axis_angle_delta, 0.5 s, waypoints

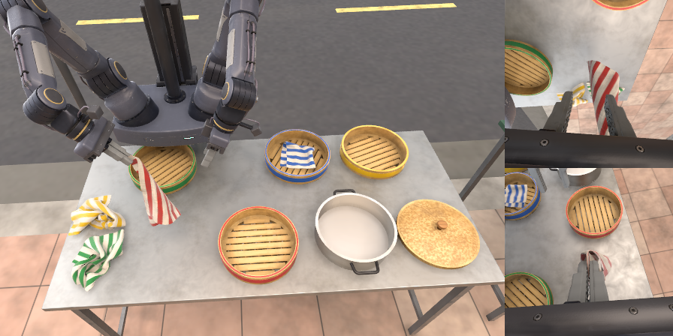R 490 -47 1144, 9 62 -78, 99 -13 1, 2. L 455 156 1095, 6 -46 -89, 99 -10 12, 40. Base. Camera 1113 254 1796, -65 3 -76, 7 100 -2

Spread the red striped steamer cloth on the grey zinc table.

right position: 0.1 0.0 0.1; rotation: -0.95 0.23 0.23 3.8; gripper: 0.0
left position: -1.3 0.3 -4.2; rotation: -0.95 -0.06 0.32 18.3; gripper: 3.7
base: 0.0 0.0 0.0
